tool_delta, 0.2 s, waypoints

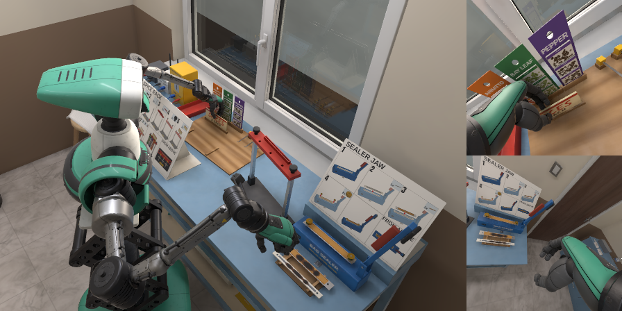R 140 856 619, 1 100 0, 99 0 17, 38, tips 15 21 124, 23 73 126, 6 73 125, -10 40 66, -21 39 59. L -32 1240 1699, 4 100 -5, -70 0 -71, 14, tips 15 -32 124, 23 -63 125, 7 -59 125, -10 -41 66, -22 -39 60. Base. Camera 1317, 3 66 75, 100 -4 0

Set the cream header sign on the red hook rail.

R500500500t500500500m500501500r500500500l501500499 L500500500500500500493t500496500i500504500m500505500r500500499l501500499 B500500500
